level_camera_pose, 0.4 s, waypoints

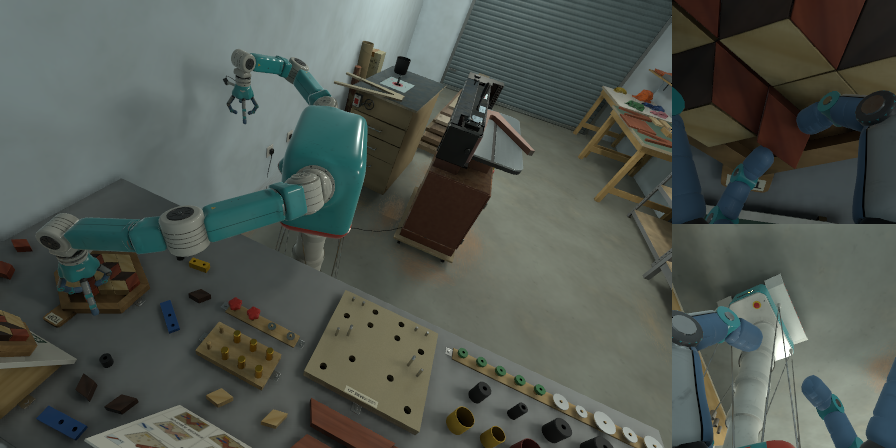R -273 653 1341, -1 100 0, 96 1 29, 40, tips 0 -27 112, 97 0 108, 0 27 111, -96 0 109. L -520 852 548, 0 100 0, 80 0 60, 27, tips 0 20 112, 92 0 112, 0 -20 112, -98 0 107. Base. Camera 893, 13 66 74, 98 -19 0
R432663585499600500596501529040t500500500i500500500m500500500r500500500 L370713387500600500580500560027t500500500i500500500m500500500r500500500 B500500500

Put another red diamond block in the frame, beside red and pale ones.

Lt500502500i500500499m500499500r501500500
